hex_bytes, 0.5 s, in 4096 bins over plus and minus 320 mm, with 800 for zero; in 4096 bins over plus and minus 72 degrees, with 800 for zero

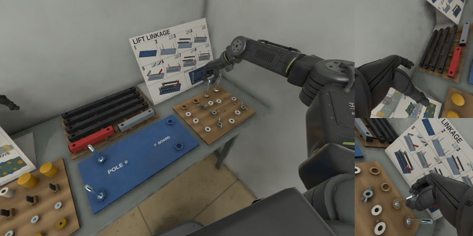R 147 437 591, 0 100 0, -82 0 57, 19, tips 13 23 105, 20 55 105, 5 55 105, -9 34 55, -18 33 50. L -465 316 257, 1 100 0, 2 0 -100, 81, tips 13 11 103, 20 -89 104, 5 -89 105, -8 -34 55, -18 -33 50. Base. Head -20 50. Camera 540, 0 77 64, 100 0 0

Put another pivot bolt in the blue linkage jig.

8037FF854800800800C38800800800800800800800800800800800800800800800800800800800800800000800800800800800800800800800800800800800800800800800800800800
